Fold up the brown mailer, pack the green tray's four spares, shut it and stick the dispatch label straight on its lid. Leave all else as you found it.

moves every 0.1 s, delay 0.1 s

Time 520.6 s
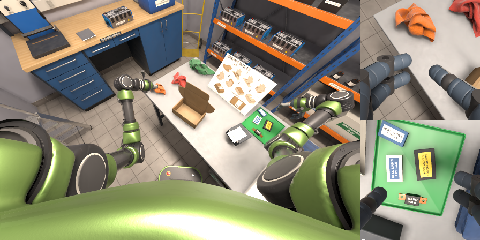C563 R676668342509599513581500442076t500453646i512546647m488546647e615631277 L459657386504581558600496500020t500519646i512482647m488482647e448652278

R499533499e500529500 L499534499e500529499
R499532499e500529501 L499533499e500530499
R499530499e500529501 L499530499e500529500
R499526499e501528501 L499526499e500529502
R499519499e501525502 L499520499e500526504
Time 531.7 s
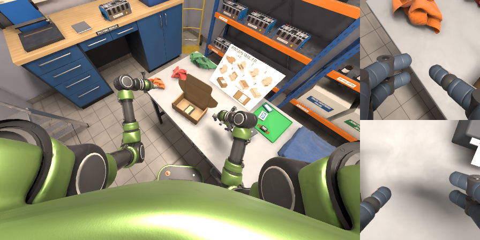C563 R575673327515597518576501435066t500458645i512541647m488541646e560657230 L459657386504581558600495500020t500519646i512482647m488482647e448652278

R586508528501503497500
R594509541500503498500
R600507546500503499500
R604503547499503500500
R607499544
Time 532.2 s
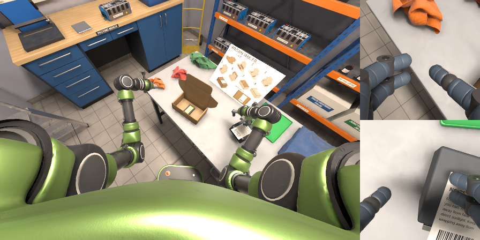C563 R608677338517597518574500432066t500458645i512541647m488541646e566657247 L459657386504581558600495500020t500519646i512482647m488482647e448652278

R608494539499502501500
R607491534498502501500
R597492526497500502500
R583496518497499503500
R559507509496497504500
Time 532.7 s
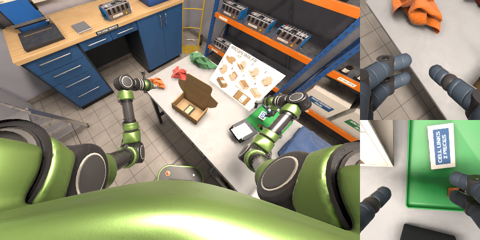C563 R648675352515598515573500431066t500458645i512541647m488541646e592647271 L459657386504581558600496500020t500519646i512482647m488482647e448652277

R536518503496497504500
R517529500
R507534500
R502527500
R500516499501500499500
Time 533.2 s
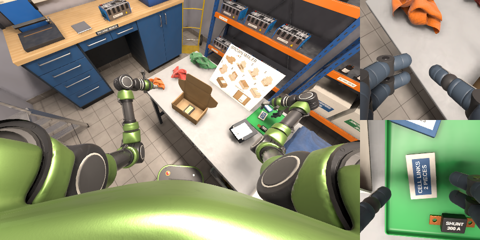C563 R660684354510599511575500433066t500458645i512541647m488541646e604638278 L459657386504581558600496500020t500519646i512482647m488482647e448652277

hold
hold
hold
hold
hold
hold
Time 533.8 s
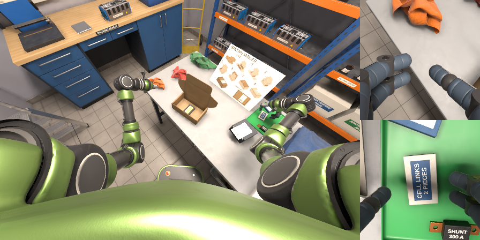C563 R660687354510599512575500433066t500458645i512541647m488541646e603638277 L459657386504581558600496500020t500519646i512482647m488482647e448652277

R498499500
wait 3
R499498499
hold
hold
R500511498t500505500i500495500m500495500
R500523498
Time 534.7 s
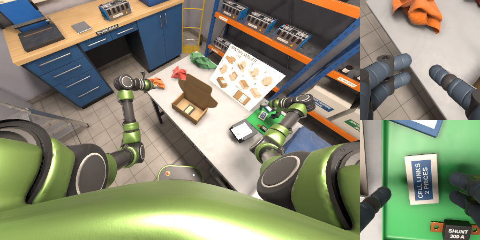C563 R660687354510599512575500433066t500458645i512541647m488541646e603639277 L459657386504581558600496500020t500519646i512482647m488482647e448652277

R500530498t500505500i500495500m500495500
R500527499t500505500i500495500m500495500
R499518499t500505500i500495500m500495500
R499509499t500505500i500495500m500495500
Rt500505500i500495500m500495500
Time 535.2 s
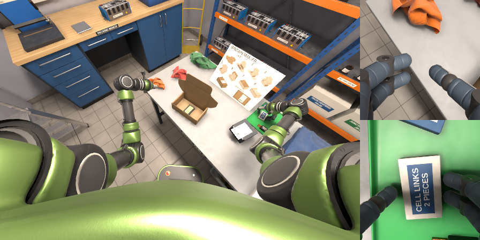C563 R660696354510599512574500433051t500466645i512534647m488534646e603639277 L459657386504581558600496500020t500519646i512482647m488482647e448652277

Rt500505500i500495500
Rt500505500i500495500m500496500
Rt500505500i500495500m500495500
Rt500499500i500500499
Rt500499500
Rt500502499i500498499m500500501
Rt500508498i500494499m500497499
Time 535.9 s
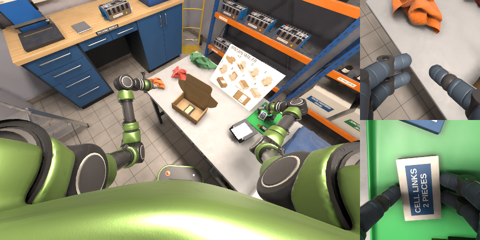C563 R660696354511599512575500433044t500469646i512530646m488530646e603639277 L459657386504581558600496500020t500519646i512482647m488482647e448652278

Rt500513497i500490499m500493499
Rt500515496i500488498m500490498
hold
hold
R499497499t500512497
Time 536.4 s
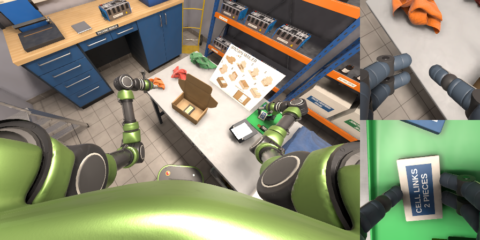C563 R660696354511599512575500433040t500473645i512530646m488530646e603639277 L459657386504581558600496500020t500519646i512482647m488482647e448652278

R499491499
R498474498499499501500
R497456498
R498440500501501499500
R496434501503503497500
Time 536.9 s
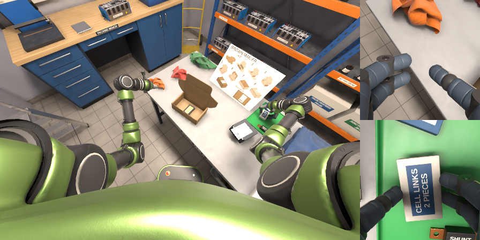C563 R660689353510599511575500434040t500473645i512530647m488530646e603639277 L459657386504581558600496500020t500519646i512482647m488482647e448652277

R484443500505505495500
R465458496506505495500
R439479489506504495500
R419493481505502496500
R404502472504500497500
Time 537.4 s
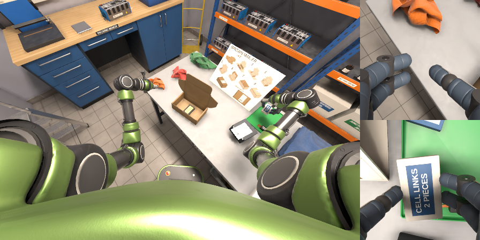C563 R649672353517597517571500430040t500473645i512530647m488530646e597643274 L459657386504581558600496500020t500519646i512482647m488482647e448652277

R397506464502499498500
R394507457501497499500
R395506453500497500500
R397503450499496501500
R400500449499496502500
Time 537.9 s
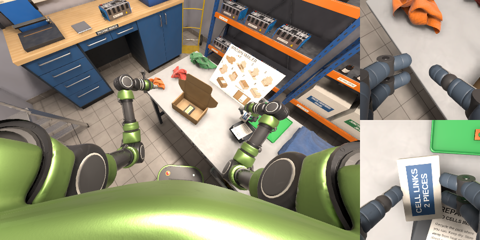C563 R611674339519596520573500431040t500473645i512529647m488530646e571656253 L459657386504581558600496500020t500519646i512482647m488482647e448652278

R407498455498496503500
R414497465497497503500
R421499486497497503500
R423501506497498502500
R420501527499498501500
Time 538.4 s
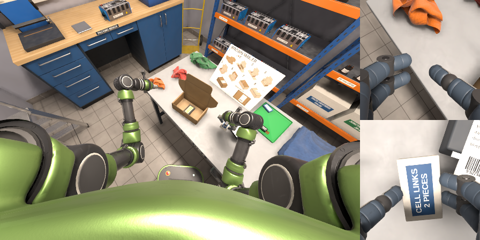C563 R576673327516597518575499434040t500473645i512530647m488530646e559657231 L459657386504581558600496500020t500519646i512482647m488482647e448652278

R415500542501499500500
R415498553503499499500
R417496561505499500500
R421493570
R426492576
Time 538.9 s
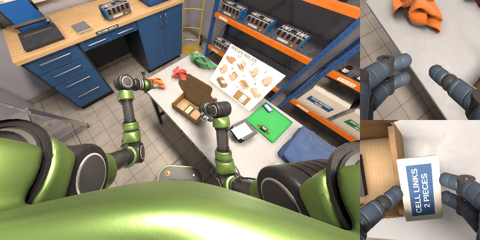C563 R546673344517597519576499435040t500473645i512529647m488530646e562657243 L459657386504581558600496500020t500519646i512482647m488482647e448652278

R437500571501500501500
R451513558498500501500
R468531536496500502500
R482544517494500505500
R491547504494500506500
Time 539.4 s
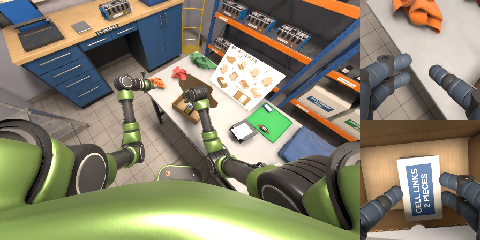C563 R526678366516597517576499435040t500473645i512529647m488530646e554653267 L459657386504581558600495500020t500519646i512482647m488482647e449652277

R496543498495500506500
R499533497
R500523498
hold
hold
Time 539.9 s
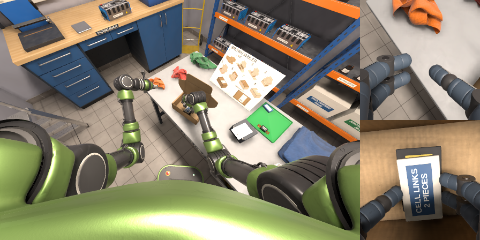C563 R523692367511599512576500435040t500473645i512529647m488530646e554653267 L459657386504581558600496500020t500519646i512482647m488482647e448652277

hold
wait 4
R501500499
hold
hold
R501500499t500506499i500494499m500495499
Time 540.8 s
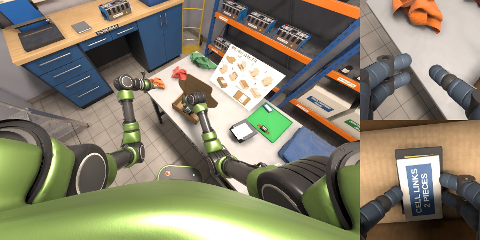C563 R524693367511599512576500435040t500473645i512529647m488530646e554653266 L459657386504581558600495500020t500519646i512482647m488482647e448652277

R501501499t500501500i500500501m500499500
R501499499t500499500i500502500m500502500
R501492500t500498500i500503500m500503500
R502468502503500497500t500497500i500504500m500504500
R504443503507500494500t500490500i500507500m500508500
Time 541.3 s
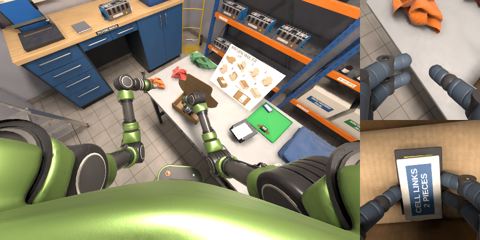C563 R524693367511599512576500435044t500470645i512532647m488532646e555653267 L459657386504581558600495500020t500519646i512482647m488482647e448652278

R512433493509499494500t500483500i500515500m500515500
R523439478508499496500t500477500i500520499m500521500
R541462455t500483500m500515500
R557482440502500499500
R567496438499501499500i500504500
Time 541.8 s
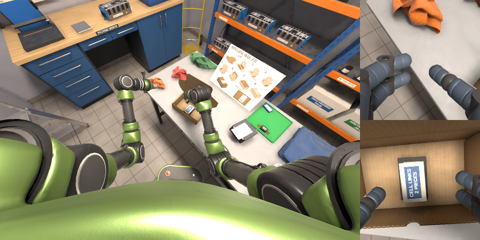C563 R530672363516596521577502436085t500448646i512550647m488551647e556654263 L459657386504581558600495500020t500519646i512482647m488482647e449652277

R572501447497501499500
R579501462496502499500
R586500473496502500500
R595499478497503501500
R600498477498504502500
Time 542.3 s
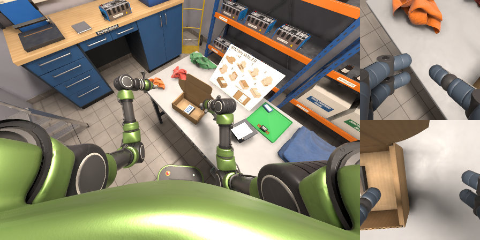C563 R557671345516597519576500435091t500445646i512554647m488553646e562657246 L459657386504581558600495500020t500519646i512482647m488482647e448652278

R598496474500505501500
R593496473501507501500
R584497477503508500500
R578499485503510500500
R578502497503512500500
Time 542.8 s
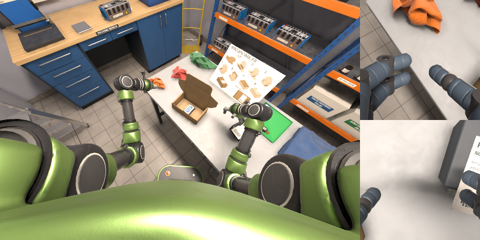C563 R593670335515597518571502430091t500445646i512554647m488553646e564657244 L459657386504581558600495500020t500519646i512482647m488482647e448652278

R583504508502514501500
R591506517501514501500
R598507524500514502500
R603506528500514503500
R604505531499513504500
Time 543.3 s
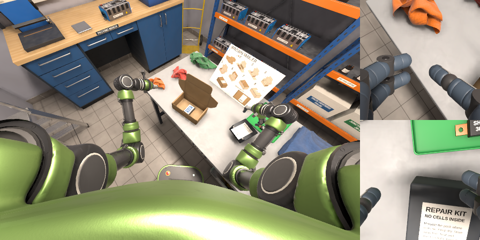C563 R625672338516597518559505419091t500445646i512554647m488553646e575655255 L459657386504581558600495500020t500519646i512482647m488482647e448652278

R599503534499512504500
R591501539499510504500
R579499551499508504500
R566501562500507503500
R549512561500506502500
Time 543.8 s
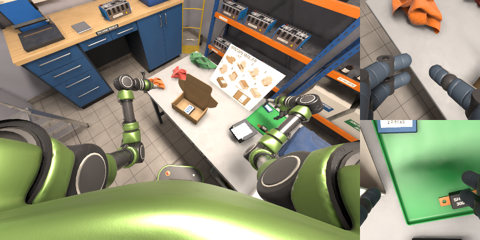C563 R661674352512598514546507411091t500445646i512554647m488553646e600642273 L459657386504581558600496500020t500519646i512482647m488482647e448652278

R532524552499505501500
R516532534
R506532519501502499500
R500523507
R499513502
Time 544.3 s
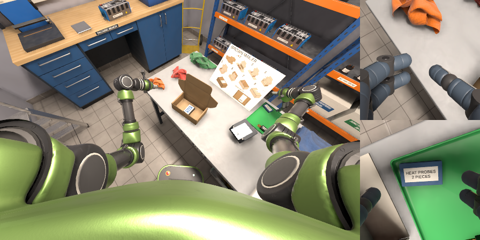C563 R675682369510599512540507409091t500445646i512554647m488553646e613626287 L459657386504581558600496500020t500519646i512482647m488482647e448652277

hold
hold
hold
hold
hold
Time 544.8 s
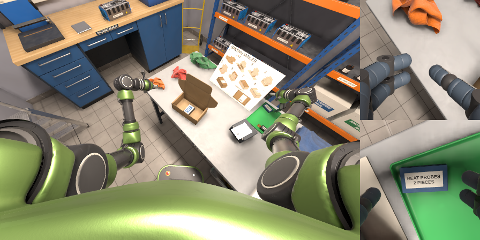C563 R675686370511598513540508409091t500445646i512554647m488553646e613626288 L459657386504581558600496500020t500519646i512482647m488482647e448652277

hold
R498498499
hold
R497498499
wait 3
R501511498500498500500t500504500i500496500m500495500
R502522498t500505500i500495500m500494500
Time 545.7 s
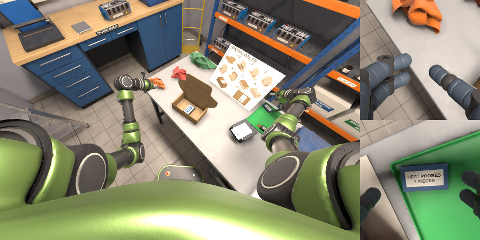C563 R675686370511598513540508409091t500445646i512554647m488553646e612626288 L459657386504581558600496500020t500519646i512482647m488482647e448652277

R502528498500498500500t500505500i500495500
R501526498t500501500i500499500m500498500
R500517496t500506500i500495500m500495500
R501509494t500502500i500498500m500498500
R502502491t500507500i500494500m500494500
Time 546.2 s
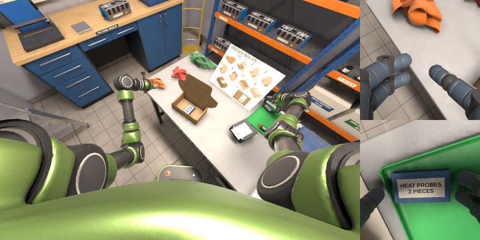C563 R675694370511599513542508409081t500450646i512550647m488548646e614623289 L459657386504581558600496500020t500519646i512482647m488482647e448652277

R503500488t500499500i500499500m500502500
R504499487
R504499487t500497500i500502500
Rm500503500
R501500494t500499500i500501500
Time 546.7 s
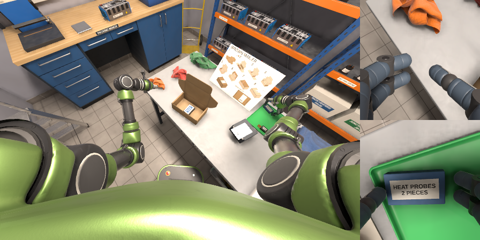C563 R677695366511598513542508410078t500451646i512546647m488547646e615625287 L459657386504581558600496500020t500519646i512482647m488482647e448652277

hold
Rt500501500
Rt500501500
Rm500502501
hold
Rt500501500i500499500m500500501
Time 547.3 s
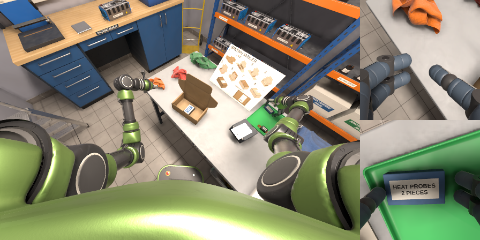C563 R678695365511599513542507409078t500451645i512547647m488546647e615626286 L459657386504581558600496500020t500519646i512482647m488482647e448652277

R499500499499500499500t500505500i500495500m500496500
R499501500497500498500m500496500
R499502500495500497500t500505500i500495500m500495500
R499502500495501497500t500499500i500495500m500495500
R499502500496501498500i500495500m500495500
Ri500495500m500495500
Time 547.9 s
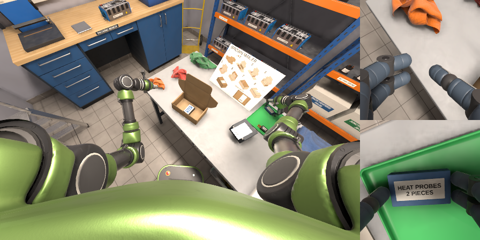C563 R678696365513599509542502409069t500456645i512542647m488543647e614625287 L459657386504581558600496500020t500519646i512482647m488482647e448652278

Ri500495500m500495500
Ri500501500m500495500
Ri500501500m500495500
Rm500495500
Rm500495500
Rm500500501
Rt500506500i500496500m500496500
Rt500511499i500492499m500492499
Rt500515499i500489499m500489499
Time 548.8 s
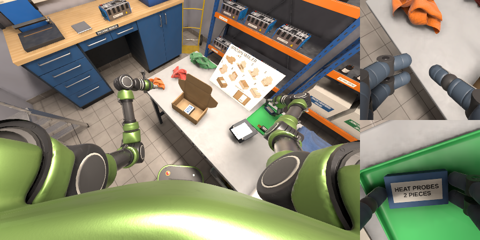C563 R678696365514599506541500409068t500454645i512539647m488539647e615624288 L459657386504581558600496500020t500519646i512482647m488482647e448652278

R498497499t500513499m500489499
R498493499t500514499i500487499m500487499
R499480500500500500500
R500463500
R496447495i500488498
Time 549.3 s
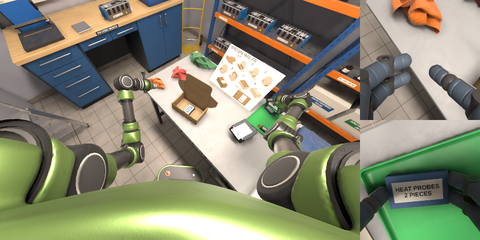C563 R678695365514599506541500409064t500457645i512538647m488538647e614625288 L459657386504581558600496500020t500519646i512482647m488482647e448652277

R490435488501498499500
R477442470501497499500
R460461448501496499500
R443480436501496499500
R431492438501496498500
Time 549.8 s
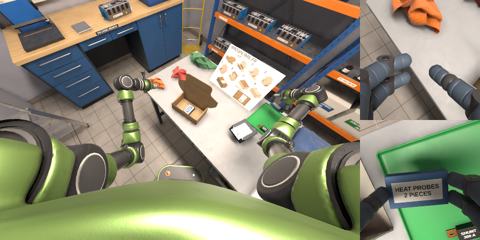C563 R673675359515599508543501410064t500456645i512538647m488538647e608633281 L459657386504581558600496500020t500519646i512482647m488482647e448652277

R419495447502494497500
R408496457502492496500
R398495464502489496500
R392494469502487497500
R391492473501485498500
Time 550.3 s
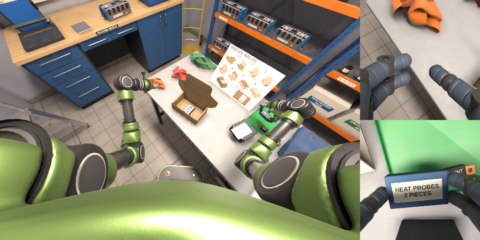C563 R643673340519597512551501414064t500456645i512538647m488538647e584652262 L459657386504581558600496500020t500519646i512482647m488482647e448652278

R394492478501484499500
R402493486500484500500
R410496496499484501500
R414499507497486502500
R411502517497488502500
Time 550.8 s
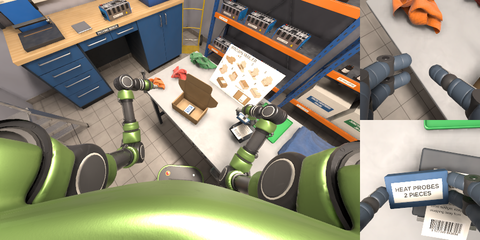C563 R604670334519597517567500426064t500456645i512538647m488538647e566657246 L459657386504581558600496500020t500519646i512482647m488482647e448652278

R405503523498491501500
R398504524500493500500
R396503521502495499500
R400503517503497500500
R406503522504498500500
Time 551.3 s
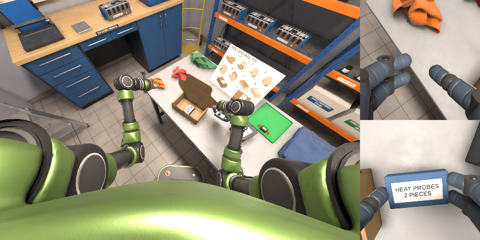C563 R568671342517597516575498434064t500456645i512538647m488538647e562657245 L459657386504581558600496500020t500519646i512482647m488482647e448652278

R413502535504498501500
R419501552
R423501565
R435510561500500502500
R454526543496500503500
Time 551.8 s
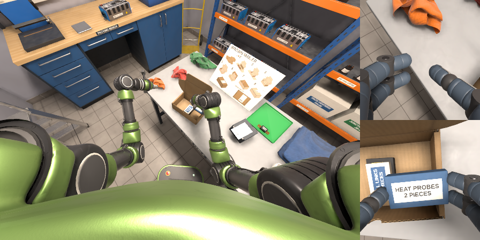C563 R536672357517596520576500435064t500456645i512538647m488538647e558655258 L459657386504581558600496500020t500519646i512482647m488482647e448652278

R473538522494500505500
R487543506493500506500
R494538499495500506500
R498529498
R500519499
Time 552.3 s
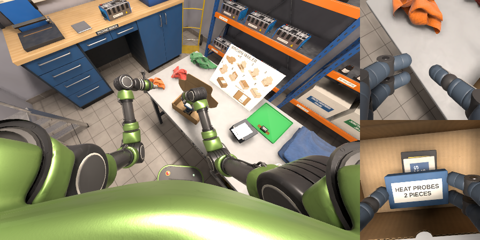C563 R524684367513598513576499435064t500456645i512537647m488538647e554652268 L459657386504581558600495500020t500519646i512482647m488482647e448652277

R500510499
R500504499500500501500
R500501499
hold
hold
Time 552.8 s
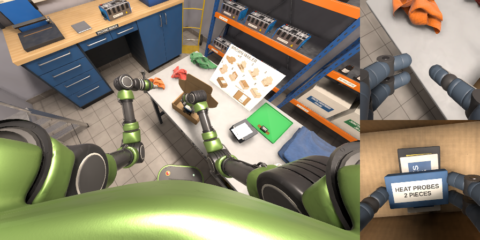C563 R524689367510599512576500435064t500456645i512537647m488538647e554653267 L459657386504581558600495500020t500519646i512482647m488482647e448652277

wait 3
R501500500
R502500500
hold
R501499499
hold
hold
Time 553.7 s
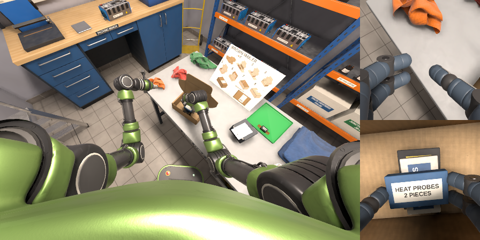C563 R524689367510599512576500435064t500456645i512537647m488538647e554653267 L459657386504581558600495500020t500519646i512482647m488482647e448652277

R500500499t500507499i500494499m500494499
R500501499t500501500i500499500m500499500
R501499499t500499500i500501500m500502500
R501494499t500498500i500503500m500503500
R502481500502500498500t500497500i500504500m500504500
R502468502505500496500t500493500i500510500m500510500
R503459502507500494500m500508500
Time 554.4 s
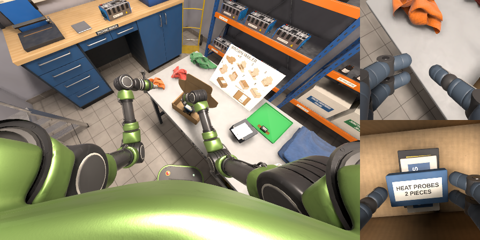C563 R524687367511599513576500435071t500453645i512541647m488542647e554653267 L459657386504581558600495500020t500519646i512482647m488482647e448652277

R503458502507500494500t500498500
R503468501
hold
hold
hold
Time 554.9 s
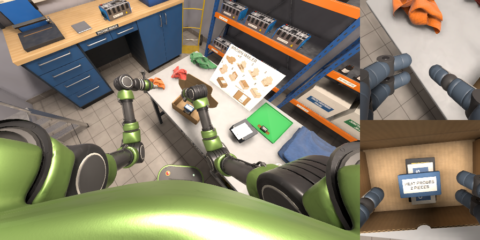C563 R525675368517597520576500435082t500449645i512549647m488548647e553652269 L459657386504581558600495500020t500519646i512482647m488482647e448652278

R500498499
hold
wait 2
R522498474501500500500t500506500i500495500m500495500
R543496449501500501500
R560494433m500495500
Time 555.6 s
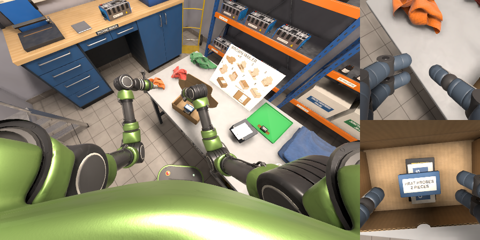C563 R526674367517597520576500435081t500450645i512548647m488548647e554652268 L459657386504581558600495500020t500519646i512482647m488482647e448652277

R567492434500501501500i500499500m500499500
R569494450497501500500t500505500i500496500m500496500
R571499467494502500500t500502500i500497500m500498500
R577501479493502501500t500505500i500496500m500496500
R585502484492503502500t500499500i500499500m500499500
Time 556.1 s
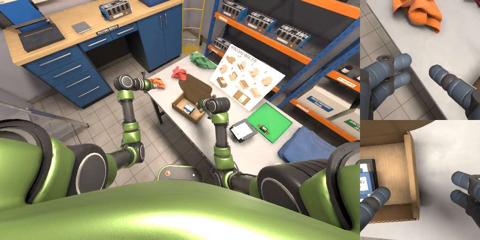C563 R550672346516597519576500435068t500458645i512543647m488542647e561657248 L459657386504581558600495500020t500519646i512482647m488482647e448652278

R594500483493503503500m500501500
R600498480495503503500m500501500
R603496476498503503500
R603494474500504502500
R600493473502505501500
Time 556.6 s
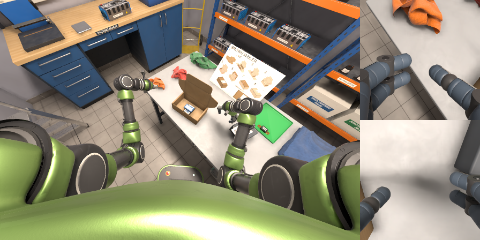C563 R584672339512599511573499432068t500457645i512542647m488542647e565657248 L459657386504581558600495500020t500519646i512482647m488482647e448652278

R598494475503507499500
R600497481502508498500
R605501488500509499500
R608506492497509501500
R606511494495509503500
